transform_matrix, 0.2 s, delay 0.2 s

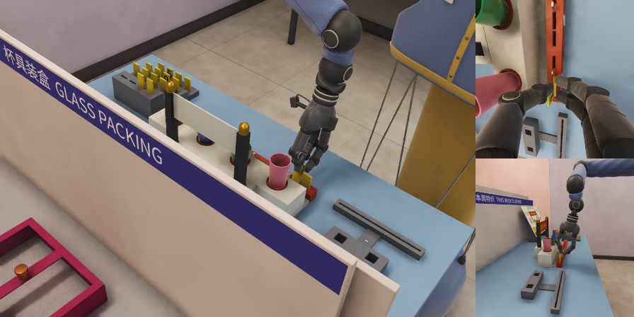R 600 -18 82, 25 5 -97, -95 -20 -26, 0, tips 0 -12 176, 15 10 178, -15 11 178. Base. Camera 1329 681 942, -45 -61 -65, -83 56 6
matrix: 0.206 -0.945 0.253 0.600 -0.978 -0.200 0.052 -0.018 0.001 -0.259 -0.966 0.082; gripper: 0.000; thumb: 0.000 -0.012 0.176; index: 0.015 0.010 0.178; middle: -0.015 0.011 0.178
base: 0.000 0.000 0.000

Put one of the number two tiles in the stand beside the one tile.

matrix: 0.207 -0.945 0.254 0.609 -0.978 -0.200 0.053 -0.016 0.001 -0.259 -0.966 0.079; thumb: 0.000 -0.002 0.172; index: 0.015 0.003 0.175; middle: -0.015 0.005 0.175
